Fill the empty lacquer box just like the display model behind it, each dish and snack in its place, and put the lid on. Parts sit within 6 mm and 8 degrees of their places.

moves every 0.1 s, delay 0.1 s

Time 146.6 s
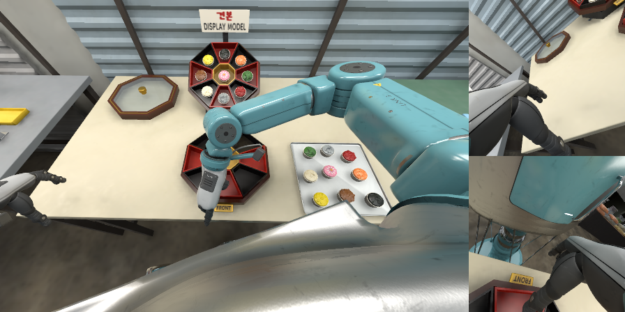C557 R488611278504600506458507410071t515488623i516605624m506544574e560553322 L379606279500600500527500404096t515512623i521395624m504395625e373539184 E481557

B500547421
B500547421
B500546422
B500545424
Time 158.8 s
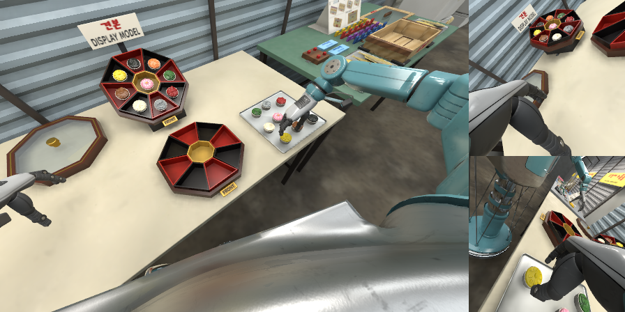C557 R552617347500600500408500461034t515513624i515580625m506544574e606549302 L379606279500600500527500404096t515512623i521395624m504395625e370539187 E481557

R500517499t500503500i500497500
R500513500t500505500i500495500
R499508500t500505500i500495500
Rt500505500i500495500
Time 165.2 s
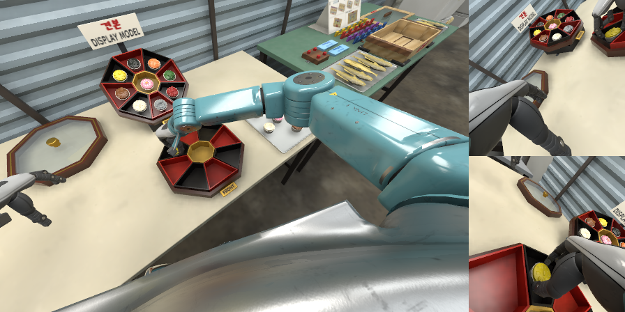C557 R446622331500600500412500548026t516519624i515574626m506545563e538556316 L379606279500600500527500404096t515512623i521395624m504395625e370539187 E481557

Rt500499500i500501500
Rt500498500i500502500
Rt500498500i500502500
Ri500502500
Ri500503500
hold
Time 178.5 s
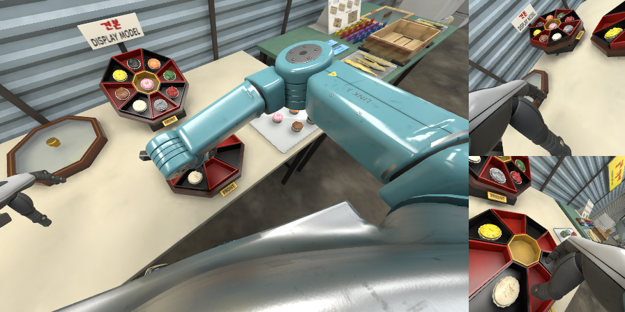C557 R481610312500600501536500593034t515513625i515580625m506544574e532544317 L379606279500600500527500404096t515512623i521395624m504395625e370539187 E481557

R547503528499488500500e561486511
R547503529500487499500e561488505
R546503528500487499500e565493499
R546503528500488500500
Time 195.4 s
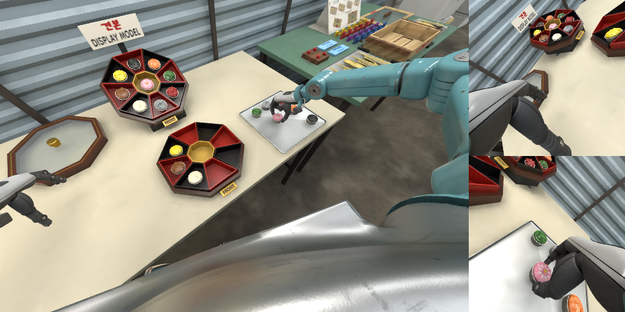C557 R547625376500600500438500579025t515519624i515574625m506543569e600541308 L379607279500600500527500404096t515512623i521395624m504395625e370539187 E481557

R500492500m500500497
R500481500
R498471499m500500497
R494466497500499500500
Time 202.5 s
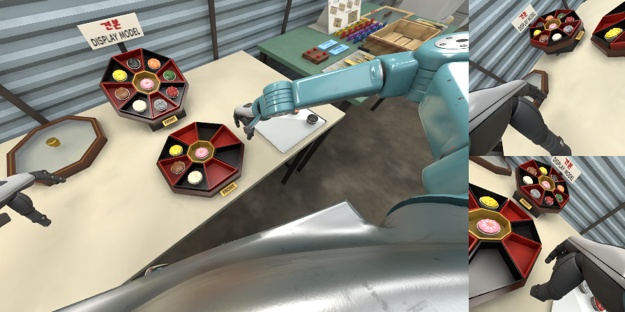C557 R511611344499600500448500586035t515512625i515580625m506544574e591539314 L379606279500600500527500404096t515512623i521395624m504395625e370539186 E481557

R548503520500517499500e525499484
R549503520500517499500e525499483
R549503521500517500500e522501483
R549503521500518500500e521501483
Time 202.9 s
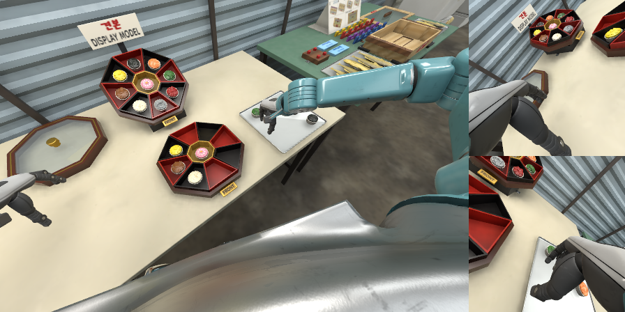C557 R532613353500600500472500596035t515512625i515580625m506544574e603538306 L379606279500600500527500404096t515512623i521395624m504395625e370539187 E481557

R549503520500518499500e517500485
R549503520500517499500e514499487
R549502520500517500500
R549503521500518500500
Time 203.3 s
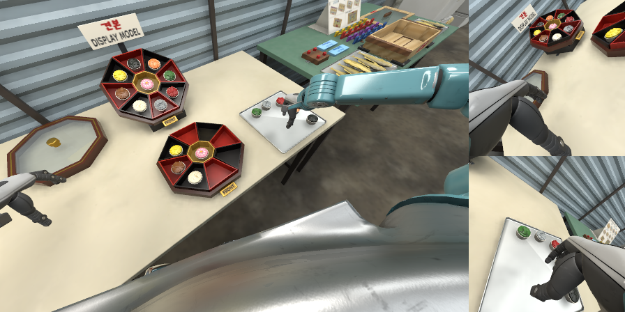C557 R551614361500600500495500600035t515512625i515580625m506544574e610539300 L379607279500600500527500404096t515512623i521395624m504395625e370539187 E481557

R549503521500518499500
R548503520500517499500
R546502519501516500500
R535502514501513500500
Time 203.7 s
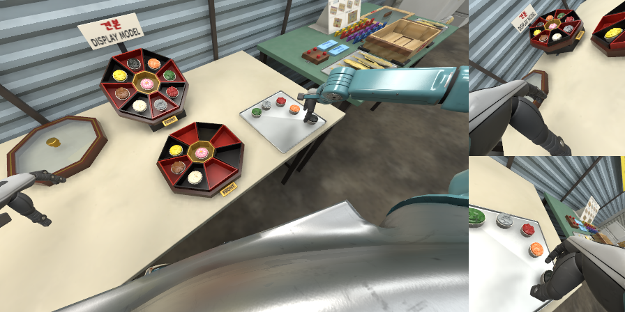C557 R572615370500600499521501598035t515512625i515580625m506544574e614539296 L379606279500600500527500404096t515512623i521395624m504395625e370539187 E481557

R524501509500509499500
R513500506500505499500e499497501
R506500503e500497500
R503500502e500498500
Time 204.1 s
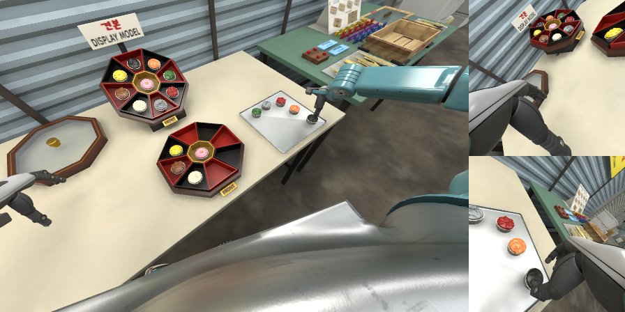C557 R584616374500600500536500593035t515512625i515580625m506544574e614540295 L379607279500600500527500404096t515512623i521395624m504395625e370539187 E481557

hold
hold
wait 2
R500500500500501500500
hold
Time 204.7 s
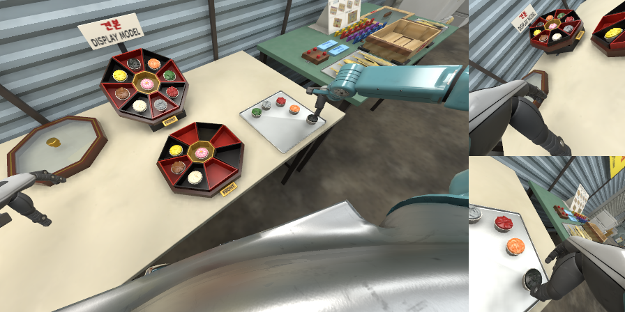C557 R584616375500600500536500593035t515512625i515580625m506544574e614539295 L379607279500600500527500404096t515512623i521395624m504395625e370539187 E481557

hold
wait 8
R501507499
R501515498500501500500
R501518498
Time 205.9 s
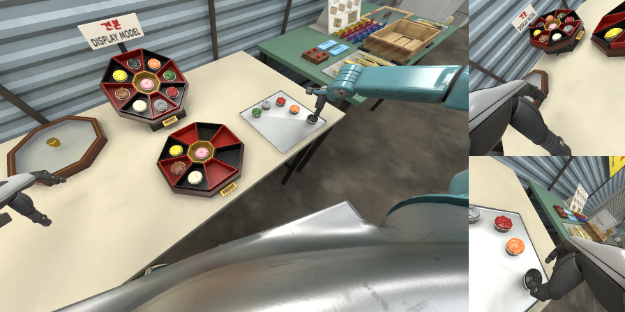C557 R585616375500600500536500593035t515512625i515580625m506544574e614539296 L379607279500600500527500404096t515512623i521395624m504395625e370539187 E481557

R501517499t500503500i500497500
R500513500t500505500i500495500
R500508500t500505500i500495500
R500504500t500505500i500495500
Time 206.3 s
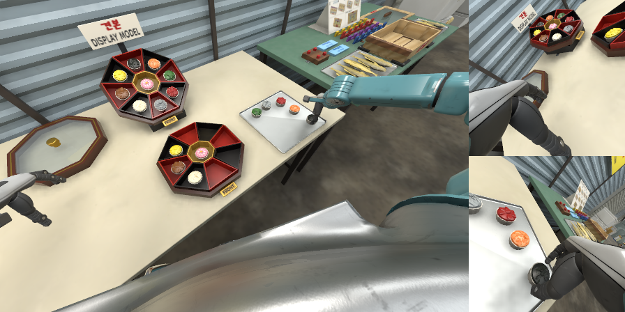C557 R585624374500600500537500593031t515514625i515578625m506544574e612542297 L379606279500600500527500404096t515512623i521395624m504395625e370539187 E481557

Rt500500499i500499500
Rt501504499i501495499m500500499
Rt501508499i501492499m500500497
Rt501511499i501490499
Rm500500497
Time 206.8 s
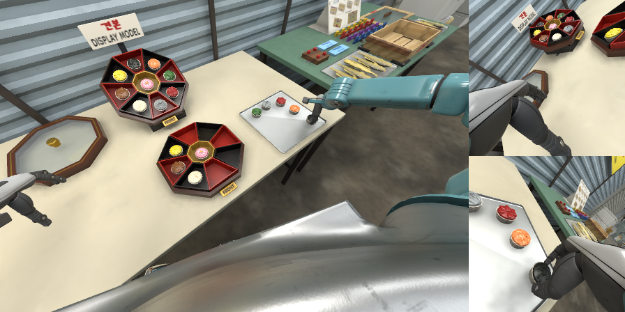C557 R585625374500600500537500593028t515517624i515575625m506544572e612542297 L379607279500600500527500404096t515512623i521395624m504395625e370539187 E481557

Rt500511498i501489498m500500497
Rm500500497
R500500500m500500497
R500493500t501511499m500500497
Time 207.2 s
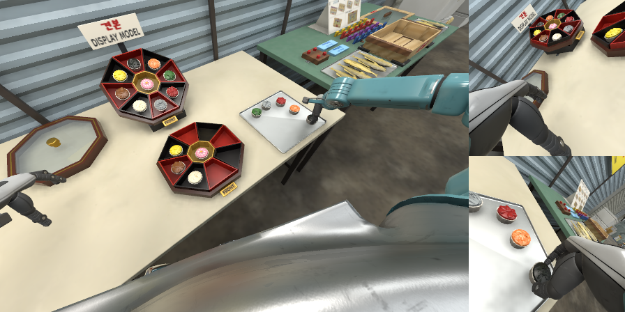C557 R585625374500600500537500593026t515517624i515574625m506544568e612542297 L379607279500600500527500404096t515512623i521395624m504395625e370539187 E481557

R500482500
R499472500m500500497
R496467499
R482473496500498500500
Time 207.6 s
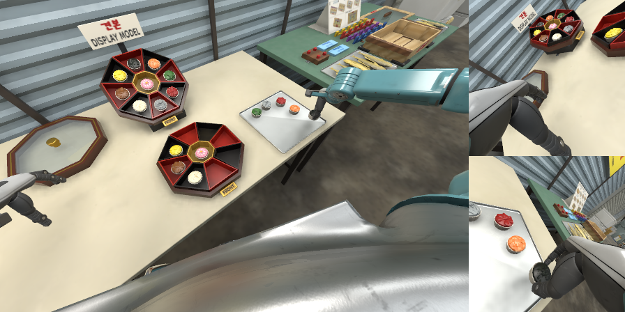C557 R584616374500600500537500593026t515517624i515574625m507544565e614540295 L379606279500600500527500404096t515512623i521395624m504395625e370539187 E481557

R465483493500495500500m500501498e496493505
R454492491500493500500e489494513
R449498490500492500500
R448501489499492500500
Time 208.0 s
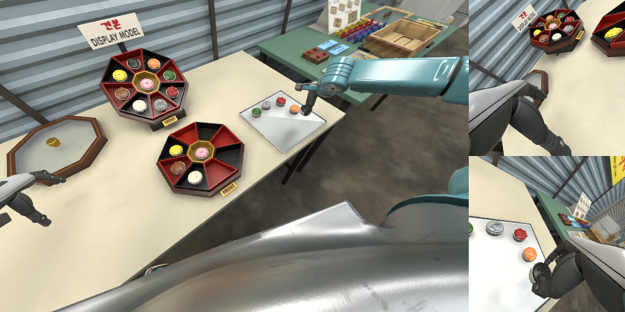C557 R569609371500600500530500595027t515517625i515574625m507545563e613537297 L379606279500600500527500404096t515512623i521395624m504395625e370539187 E481557

R448501489499492500500
R448501489500492500500
R448501489500492501500
R448501488500493501500e471499520
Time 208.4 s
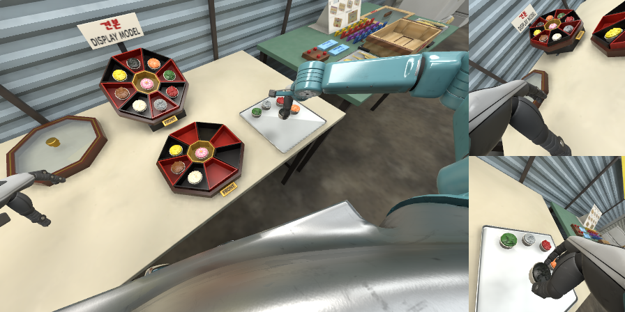C557 R549609367500600500520500598027t515517625i515574625m507545562e604538305 L379606279500600500527500404096t515512623i521395624m504395625e370539186 E481557

R448501489500493500500
R447500489500492500500
R448501489500492500500
R448501489500492500500e463502515
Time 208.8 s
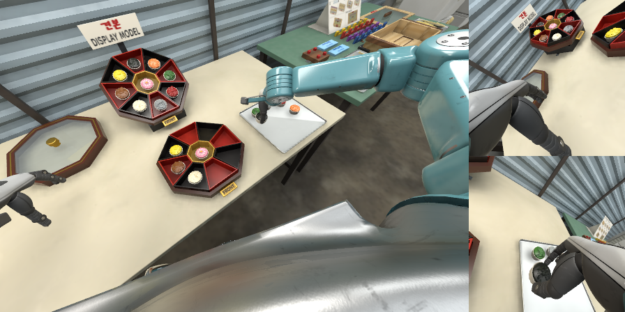C557 R524610361500600500507500600027t515517625i515574625m507545562e591538314 L379606279500600500527500404096t515512623i521395624m504395625e370539187 E481557

R448501489500492500500e462501513
R448500489500492501500e461501511
R449501489500492501500e460503509
R448500489500492500500e459504506
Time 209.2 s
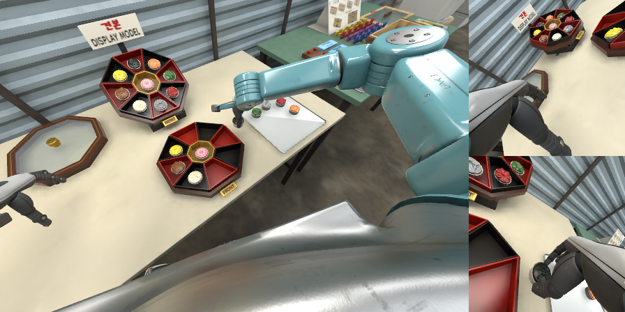C557 R501610357500600500495500600027t515517625i515574625m507545562e574539320 L379606279500600500527500404096t515512623i521395624m504395625e370539187 E481557

R448500489500492500500e457504504
R448500489500492501500e457504501
R449501489500492501500e457505499
R449501489500493500500e457504496
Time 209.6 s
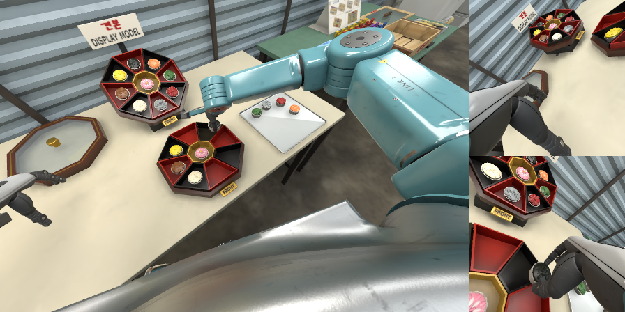C557 R478611352500600500483500599027t515517625i515574625m507545562e556541322 L379606279500600500527500404096t515512623i521395624m504395625e370539187 E481557

R450501489500493500500e457505493
R458500491501494501500
R471500494501495501500
R484500497
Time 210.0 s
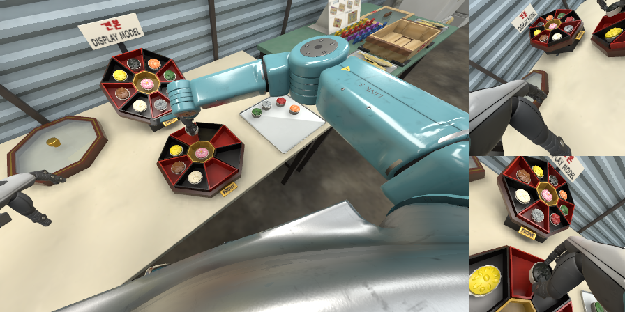C557 R459611348500600500474500597027t515517625i515574625m507545562e538543319 L379607279500600500527500404096t515512623i521395624m504395625e370539187 E481557

R492500499
R496500499500499500500
hold
hold
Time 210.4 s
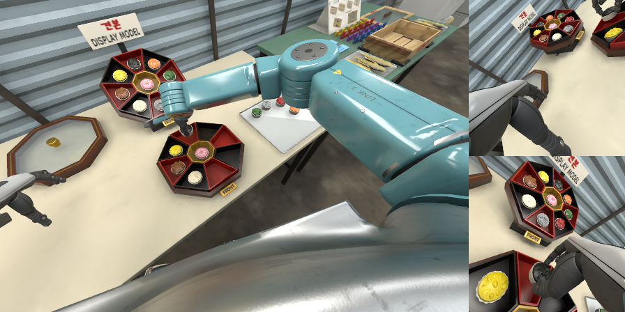C557 R456611347500600500472500596027t515517625i515574625m507545562e534544318 L379606279500600500527500404096t515512623i521395624m504395625e370539187 E481557

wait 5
R499500500
hold
hold
hold
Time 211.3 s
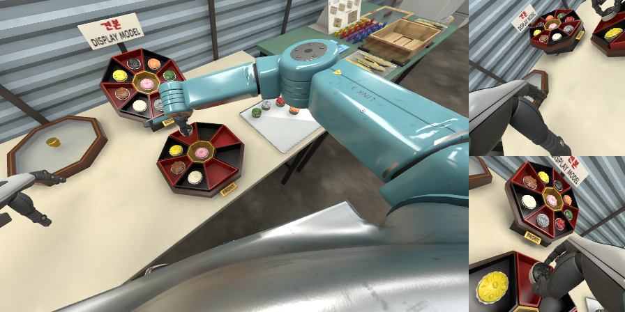C557 R455611347500600500472500596027t515517625i515574625m507545562e534544318 L379606279500600500527500404096t515512623i521395624m504395625e370539187 E481557

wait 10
R500505500
R500510501
R500513500
R500514500
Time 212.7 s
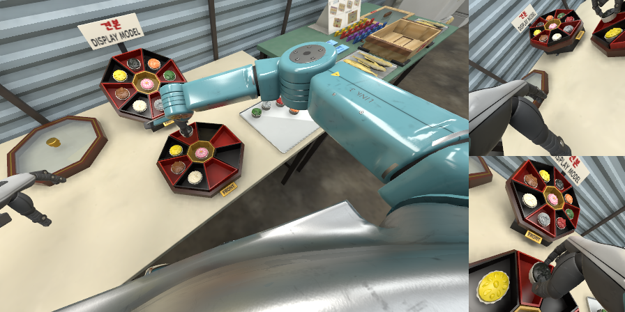C557 R455612347500600500472500596027t515517625i515574625m507545562e533545317 L379606279500600500527500404096t515512623i521395624m504395625e370539187 E481557

R500513500
R500513500
R500513500
R501512500t501508499i500493499e497503499
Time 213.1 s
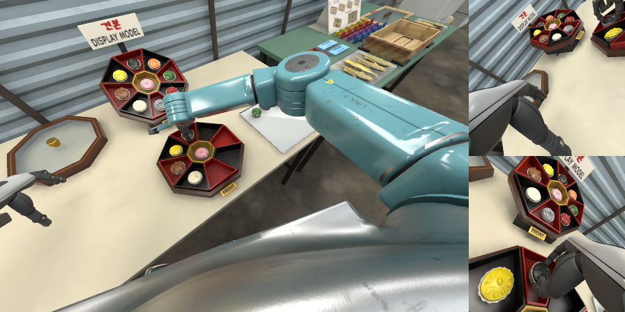C557 R455619347500600500472500596027t515517625i515574625m507545562e533549317 L379606279500600500527500404096t515512623i521395624m504395625e370539187 E481557

R501507500t500503500i500498500e498500500
Rt500499500i500501500
Rt500499500
Rt500499500i500501500
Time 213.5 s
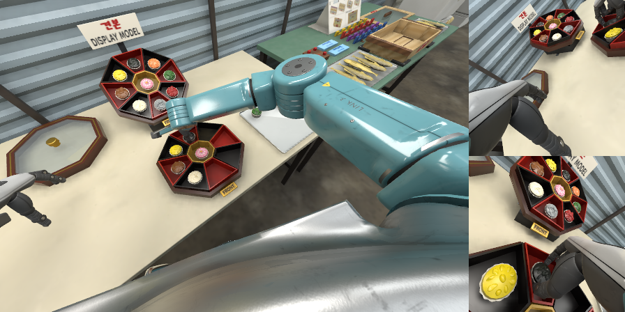C557 R455622347500600500472500596029t515516625i515575625m507545562e532549316 L379606279500600500527500404096t515512623i521395624m504395625e370539186 E481557

hold
hold
hold
hold
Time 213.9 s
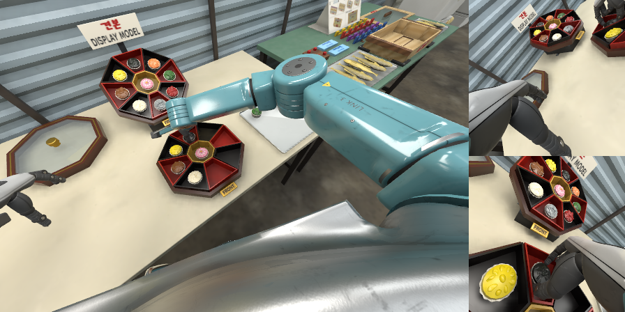C557 R455622347500600500472500596030t515515625i515576625m507545562e532549316 L379606279500600500527500404096t515512623i521395624m504395625e370539187 E481557

Ri501500500
hold
hold
R499489500i500501500
R501477501
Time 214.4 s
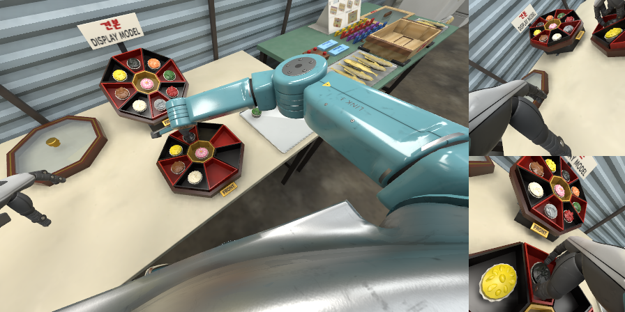C557 R456621347500600500472500596030t515515625i516576625m507545562e532549316 L379606279500600500527500404096t515512623i521395624m504395625e370539187 E481557

R507471504500501500500m500499504
R516472509500502500500t500498500i499503500m500498507
R530484518500504500500t500497500i499504500m500499508
R542497526500506500500i500503500m500500506e533493508
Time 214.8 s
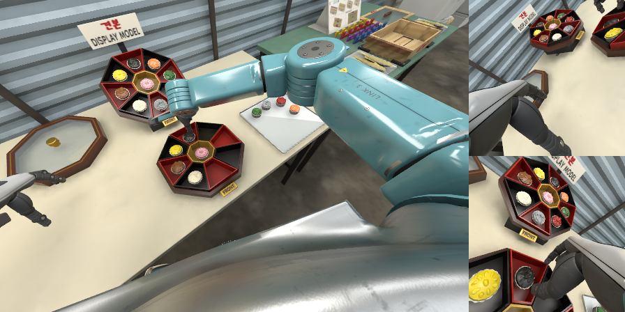C557 R460610350500600500474500597031t515514625i515578625m507543568e537544319 L380606279500600500527500404096t515512623i521395624m504395625e370539187 E481557

R547503529500507500500i500502500m500501505e535495506
R548504529500507500500e535498504
R548504529500506499500e535500502
R548504529499506500500e533500501
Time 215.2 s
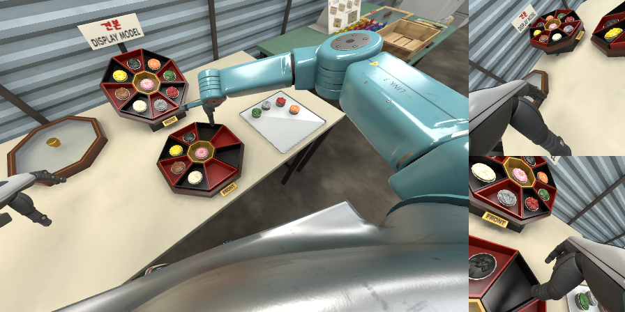C557 R481611362500600500484500599035t515513625i515581625m507544574e552542321 L379607279500600500527500404096t515512623i521395624m504395625e370539187 E481557

R548504529499507500500e532500499
R548504529500507500500e528500498
R547504529500507500500e526500497
R548504529500507500500e525501496
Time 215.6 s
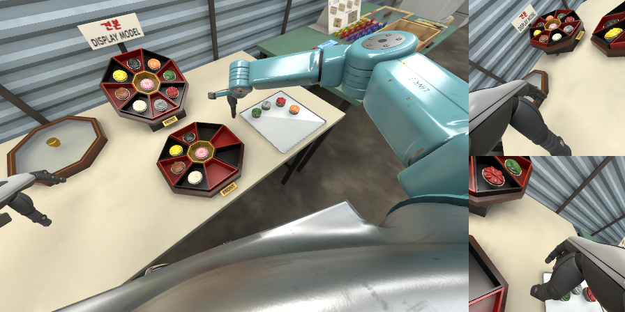C557 R501613375500600500494500600035t515512625i515581625m507544574e565542321 L379607279500600500527500404096t515512623i521395624m504395625e370539187 E481557

R548504529500506499500e523501495
R547504529501506499500e518501496
R547504528501507500500e514502497
R545503527500507500500
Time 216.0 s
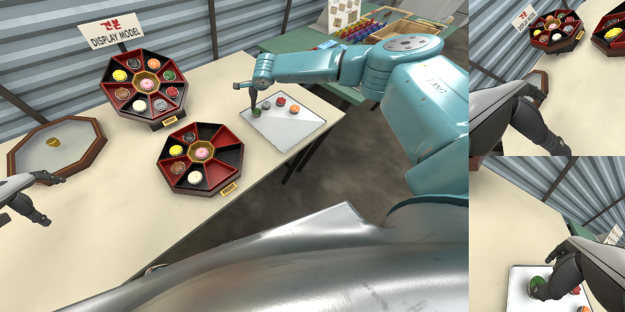C557 R522614387500600500503500600035t515512625i515581625m507544574e575542319 L379606279500600500527500404096t515512623i521395624m504395625e370539187 E481557

R535502521500505500500
R524502514500503500500
R513501508
R507500504501501500500
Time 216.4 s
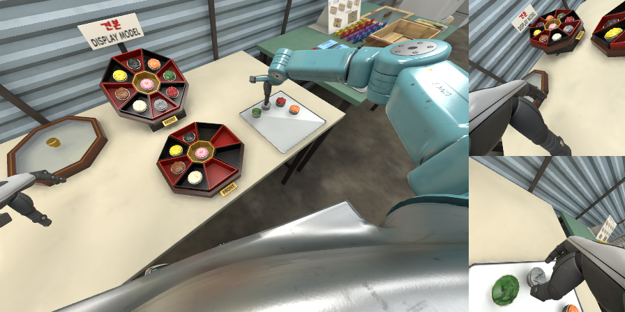C557 R536616395500600499510501600035t515512625i515581625m507544574e579544318 L379607279500600500527500404096t515512623i521395624m504395625e370539187 E481557

R503500502
hold
hold
hold
hold
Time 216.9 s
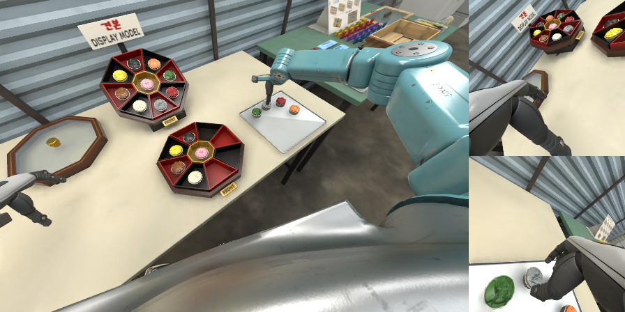C557 R537616396500600500510500599035t515512625i515581625m507544574e579544318 L379607279500600500527500404096t515512623i521395624m504395625e370539187 E481557

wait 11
R502508501500501500500
R503515502
R502518501500501500500
R500517500t500503500i500497500
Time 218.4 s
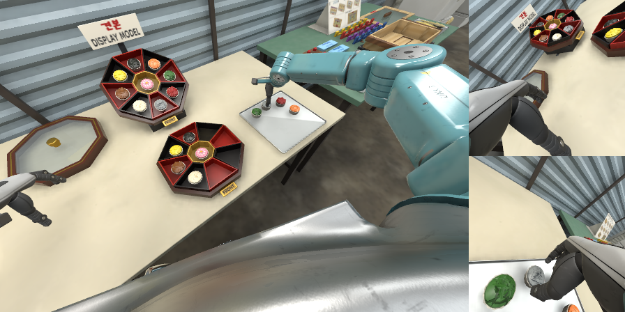C557 R537619397500600500511500599035t515512625i515581625m507544574e578546318 L379607279500600500527500404096t515512623i521395624m504395625e370539187 E481557

R499513500t500505500i500495500
R500508500i500495500
Rt500505500i500495500
Rt500501500i500499500
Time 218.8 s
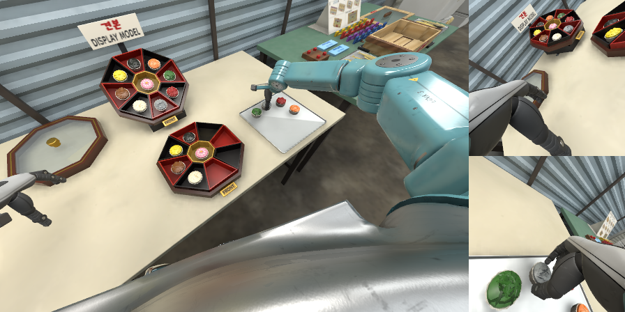C557 R537624397500600500512500599030t515516625i515577625m507544574e576549318 L379607279500600500527500404096t515512623i521395624m504395625e370539187 E481557

R500501500t501504499i501496499m500500499
Rt501508499i501492499m500500497
Rt501511498i501490498
Rm500500497
Rt500511499i501490499m500500497
Rm500500497
R500499500m500500497
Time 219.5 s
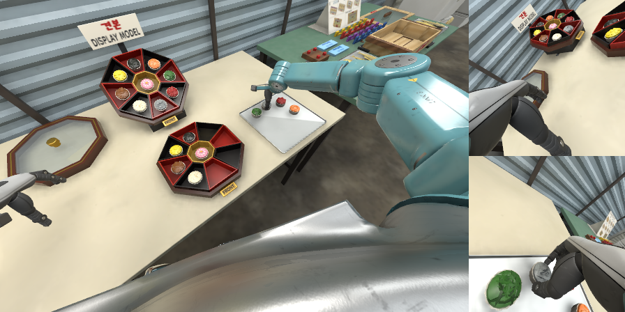C557 R537625397500600500512500599026t515518624i515574625m507544570e576549318 L379607279500600500527500404096t515512623i521395624m504395625e370539187 E481557

R500491500t501510498m500500497
R500480500e504487502
R499470498i501490498m500500497
R496466494500498500500
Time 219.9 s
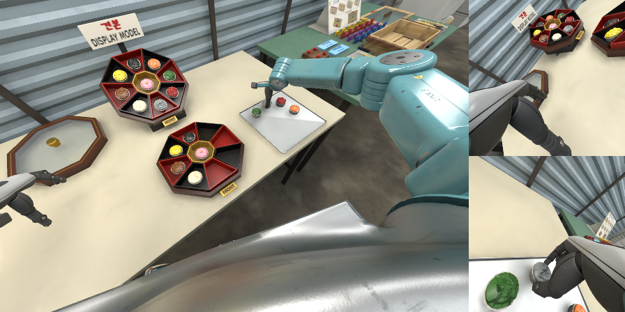C557 R537621397500600500512500599025t515519624i515575625m507544566e578546318 L379607279500600500527500404096t515512623i521395624m504395625e370539187 E481557

R489474481499493500500
R480486466499487499500m500501498
R474495456500484499500
R472499453500482500500e514494495
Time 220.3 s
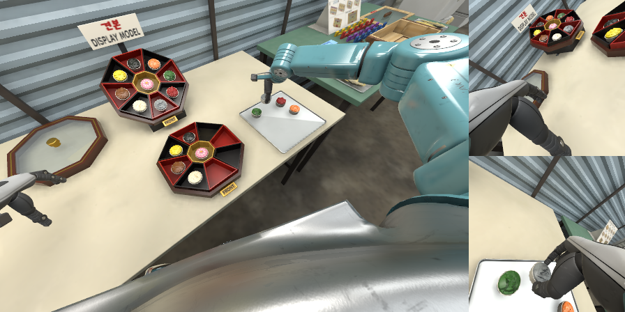C557 R533610388500600500502500600026t515518624i515574625m507544564e584540316 L379607279500600500527500404096t515512623i521395624m504395625e370539187 E481557

R472501452499482501500
R472502452499482500500
R471502452499482500500
R471502452499482500500
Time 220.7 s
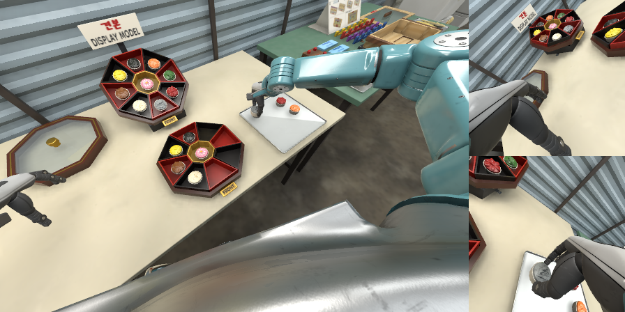C557 R520609368500600501475499597026t515518624i515574625m507545562e590539314 L379606279500600500527500404096t515512623i521395624m504395625e370539187 E481557

R471501453499482500500e498499501
R471501453499482500500e494499503
R472501453499483500500e492501504
R472502452500483500500e489502505
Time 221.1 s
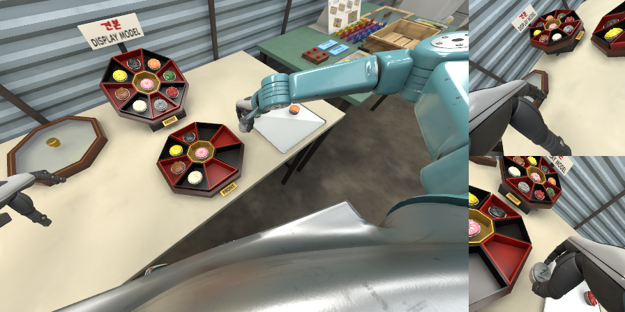C557 R508610348500600500450500587026t515518624i515574625m507545562e589539314 L379606279500600500527500404096t515512623i521395624m504395625e370539187 E481557

R471501452500482501500e485502506
R471501452499482501500
R472502453499483500500
R473501455500483500500
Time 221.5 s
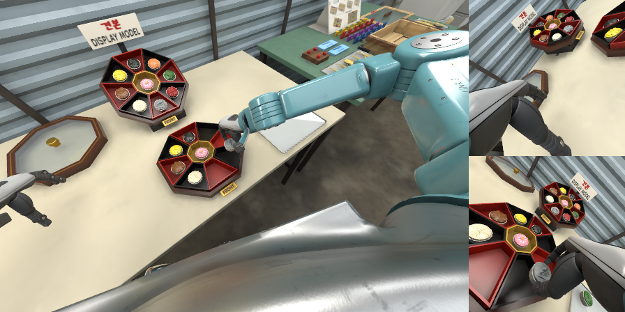C557 R495610327500600500430499571026t515518624i515574625m507545562e583540317 L379606279500600500527500404096t515512623i521395624m504395625e370539187 E481557

R478501463500486500500
R485501475499490500500
R492500485499494500500e490498502
R496500492
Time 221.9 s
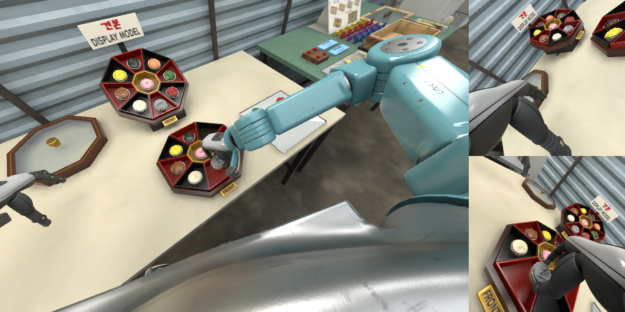C557 R486611311500600500416500555026t515518624i515574625m507545562e574543320 L379606279500600500527500404096t515512623i521395624m504395625e370539187 E481557

R498500497500499500500
R499501499
hold
R500500500
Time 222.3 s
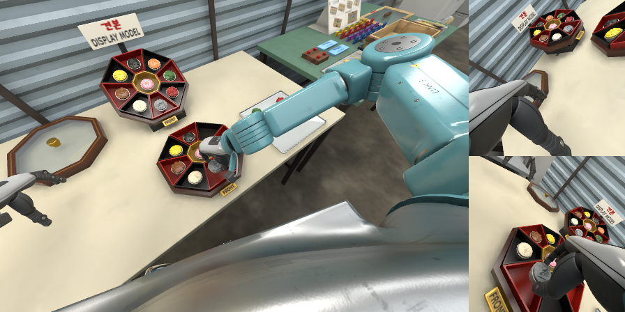C557 R485611309500600500415500553026t515518624i515574625m507545562e572542320 L379607279500600500527500404096t515512623i521395624m504395625e370539187 E481557

hold
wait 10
R500505499
R501510498
R501513499
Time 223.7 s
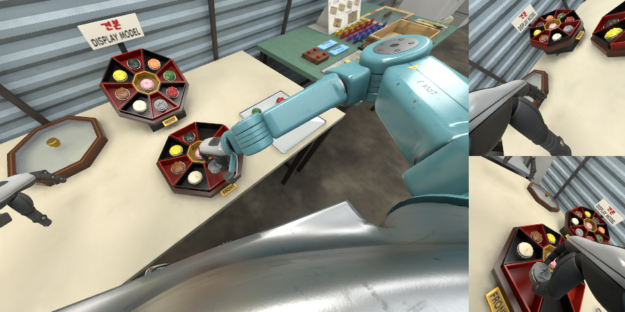C557 R485613309500600500415500553026t515518624i515574625m507545562e572543320 L379607279500600500527500404096t515512623i521395624m504395625e370539187 E481557

R500513500
R500513500
R500513500
R500513500
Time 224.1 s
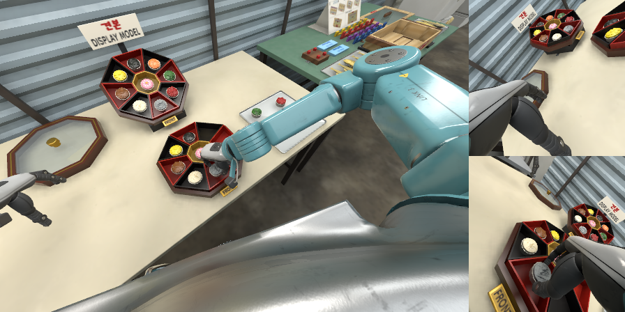C557 R485618308500600500415500553026t515518624i515574625m507545562e572547319 L379607279500600500527500404096t515512623i521395624m504395625e370539187 E481557

R500511500t500507499i500493499
R500507500t500502500i500498500
Rt500499500i500501500
Rt500499500
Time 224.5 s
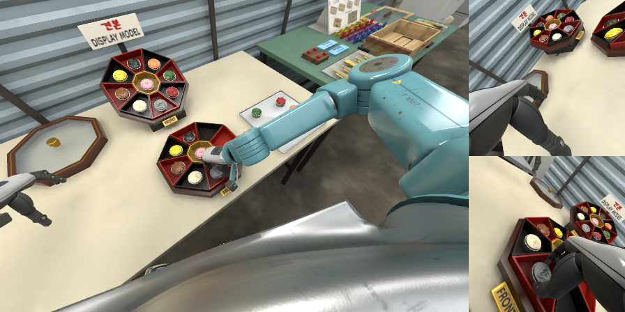C557 R485622308500600500415500553027t515518624i515575625m507545562e572550319 L379607279500600500527500404096t515512623i521395624m504395625e370539187 E481557

Rt500499500i500501500
hold
hold
hold
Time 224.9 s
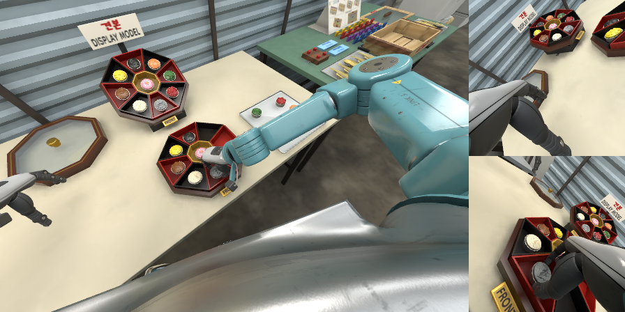C557 R485622308500600500415500553029t515516624i515576625m507545562e572550319 L379607279500600500527500404096t515512623i521395624m504395625e370539187 E481557

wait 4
Ri501500500
R500499500
R500490500t501499500e500491502
R501479500e501483503
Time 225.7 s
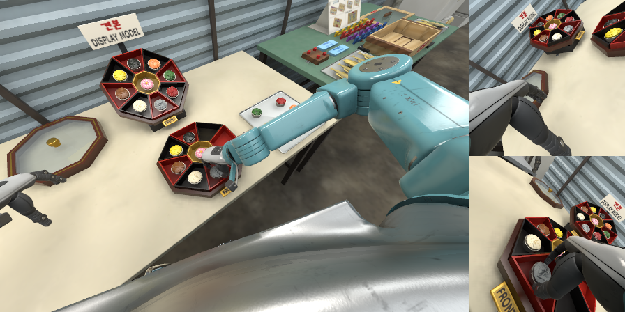C557 R485622308500600500415500553030t515516624i516577625m507545562e572550319 L379607279500600500527500404096t515512623i521395624m504395625e370539187 E481557

R504472505500502500500t500500499m500499504e507479502
R509471513500504500500t499498500i499503500m500498507e513479499
R518481526500508500500t499497500i499504500m500499508e523484496
R528495537500513500500m500500506e529492492
